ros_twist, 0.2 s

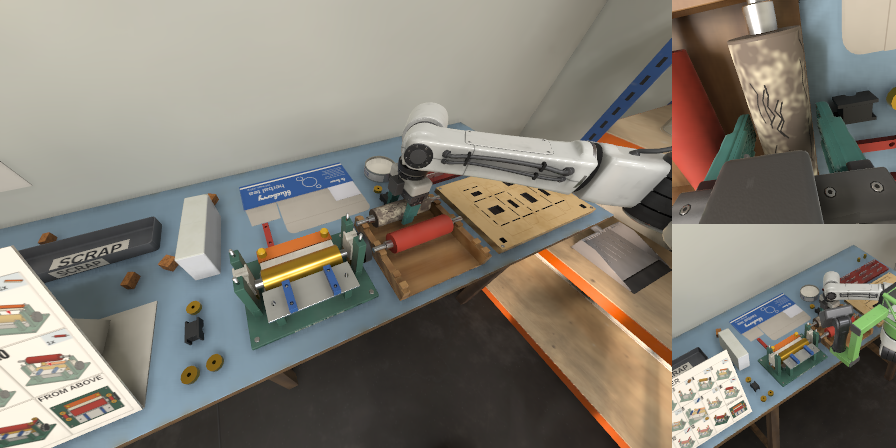R 814 -168 42, 0 0 -100, 100 -4 0, 62. Base. Head -25 50. Camera 512 162 475, 58 -27 -76, -43 -91 0

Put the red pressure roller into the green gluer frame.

twist: {linear: {x: 0.001, y: 0.000, z: 0.048}, angular: {x: 0.00, y: 0.00, z: 0.00}}
gripper: {position: 0.062}
cmd_vel: {linear: {x: 0.000, y: 0.000}, angular: {z: 0.00}}
head: {pan: 0.00, tilt: 0.00}
